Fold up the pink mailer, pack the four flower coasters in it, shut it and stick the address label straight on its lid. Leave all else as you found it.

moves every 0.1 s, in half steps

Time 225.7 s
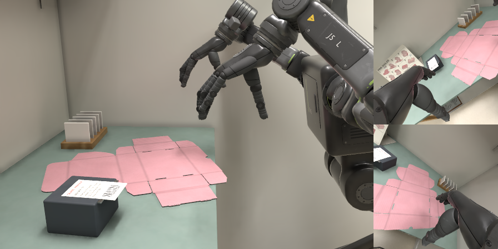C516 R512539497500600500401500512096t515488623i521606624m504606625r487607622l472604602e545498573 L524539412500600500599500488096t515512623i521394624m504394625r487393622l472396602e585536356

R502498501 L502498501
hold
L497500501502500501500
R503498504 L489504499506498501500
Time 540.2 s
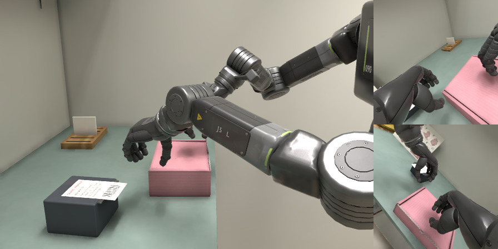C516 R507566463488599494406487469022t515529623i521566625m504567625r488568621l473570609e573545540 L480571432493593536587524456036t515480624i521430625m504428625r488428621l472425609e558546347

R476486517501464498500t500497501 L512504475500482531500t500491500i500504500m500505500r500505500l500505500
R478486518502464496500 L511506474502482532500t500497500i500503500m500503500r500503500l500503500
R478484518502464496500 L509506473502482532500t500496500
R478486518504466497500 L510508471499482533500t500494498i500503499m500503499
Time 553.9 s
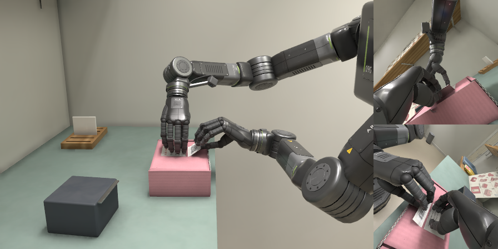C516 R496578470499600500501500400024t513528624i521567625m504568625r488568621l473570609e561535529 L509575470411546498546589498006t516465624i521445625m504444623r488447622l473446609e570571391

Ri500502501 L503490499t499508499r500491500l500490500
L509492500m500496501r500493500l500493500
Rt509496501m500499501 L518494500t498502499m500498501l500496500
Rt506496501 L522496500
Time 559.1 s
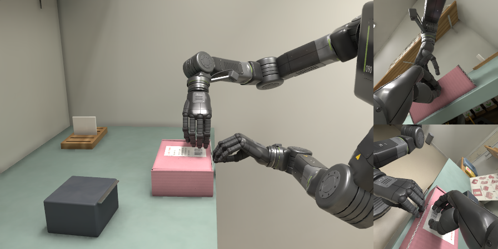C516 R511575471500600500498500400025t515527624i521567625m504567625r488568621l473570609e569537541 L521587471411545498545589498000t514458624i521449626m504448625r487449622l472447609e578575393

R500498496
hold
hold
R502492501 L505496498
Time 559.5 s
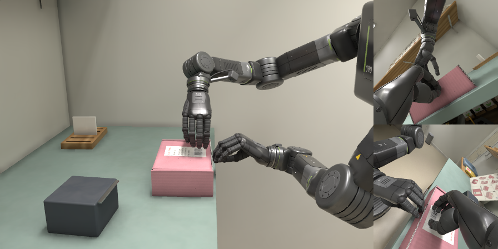C516 R511575470500600500498500400025t515527624i521567625m504567625r488568621l473570609e568537540 L521587471411545498545589498000t514458624i521449626m504448625r487449622l472447609e578575393

R505456516 L537478498
R512418535 L568460493
R523408554 L573448474
R531418564 L560442454
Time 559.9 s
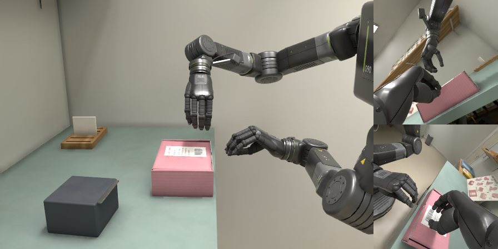C516 R513561478500600500498500400025t515527624i521567625m504567625r488568621l473570609e570531546 L532580469411546498546589498000t514457624i522448626m504448625r487449622l472447609e581577390

R532424571 L549438442e524512447
R528432570 L541440440
R519458543 L525462459
R507484512 Lt501496499
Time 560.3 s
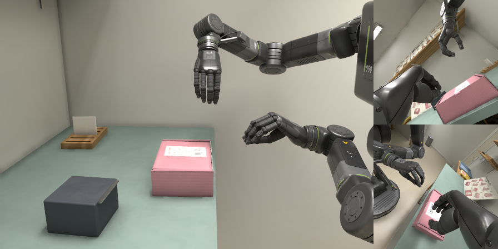C516 R519548491499600500498500400025t515527624i521567625m504567625r488568621l473570609e576526555 L541569458411546499546589498000t514457624i522448626m504448625r487449622l472447609e585578380

hold
hold
Li500503499
hold
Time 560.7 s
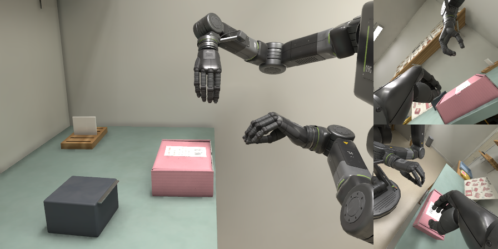C516 R519548491500600500498500400025t515527624i521567625m504567625r488568621l473570609e576525555 L541569458411545498546589498000t514457624i522448626m504448625r487449622l472447609e585578380

L504496497
L505496498i499503499
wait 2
L501498498
hold
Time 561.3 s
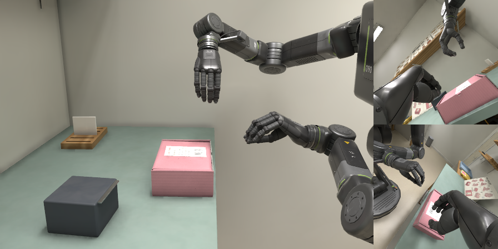C516 R519548491500600500498500400025t515527624i521567625m504567625r488568621l473570609e576525555 L541568458411545498545589498000t514457624i521448626m504448625r487449622l472447609e585578380

L502496496t501498499i500502499m500499500r500499500l500499500
L500490491t500507500i500493500m500492500r500491501l499493501e508502493
L501486485t500519501i501484501m500480502r500486500l499486501e515504487
L500484482t500523500i501479500m500480500r500482500l499480500e516506486
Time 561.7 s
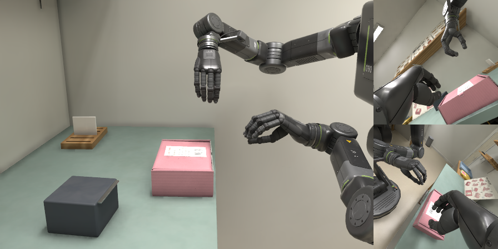C516 R519548491500600500498500400025t515527624i521567625m504567625r488568621l473570609e576525555 L542566456411546498546589498015t514467625i522438626m504436626r487439622l472438610e586579379

L500484482i500483500m500485500r500488499l501484499e512504486
L499486484t501509500i499491499r500490499l500490499
L501484485r500493500l501495499
L501484485r500495500
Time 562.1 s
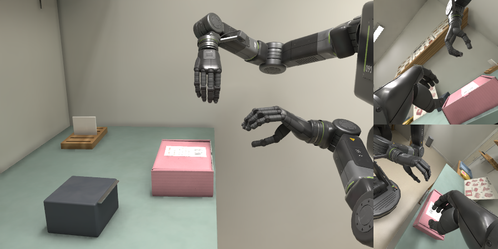C516 R519548491500600500498500400025t515527624i521567625m504567625r488568621l473570609e576525555 L541564454411546498546589498040t515481625i521426626m504426626r487428621l472424609e588579376

L500486487
L500492491
hold
hold
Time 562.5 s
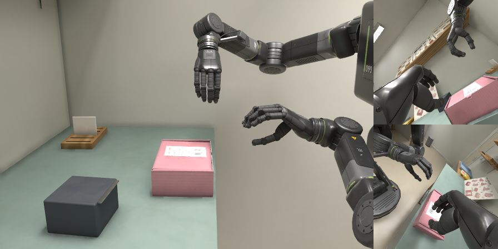C516 R519548491500600500498500400025t515527624i521567625m504567625r488568621l473570609e576525555 L541562452411545498546589498040t515481625i521425625m504426626r487425622l473423609e588579375

hold
hold
hold
hold
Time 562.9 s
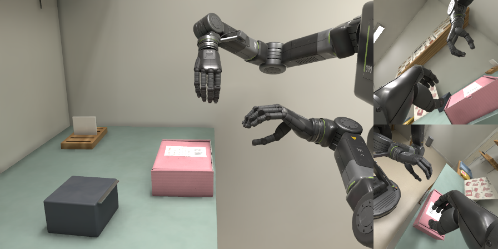C516 R519548491500600500498500400025t515527624i521567625m504567625r488568621l473570609e576525555 L541562452411545498545589498040t515481625i521425625m504426626r487425622l473423609e588579375

hold
hold
hold
hold
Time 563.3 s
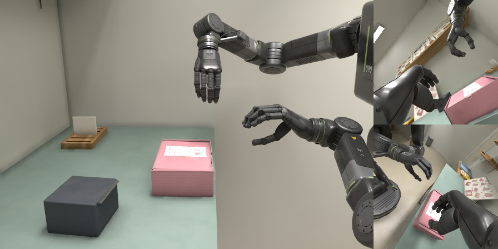C516 R519548491500600500498500400025t515527624i521567625m504567625r488568621l473570609e576525555 L541562452411545498545589498040t515481625i521425625m504426626r487425622l473423609e588579375

done
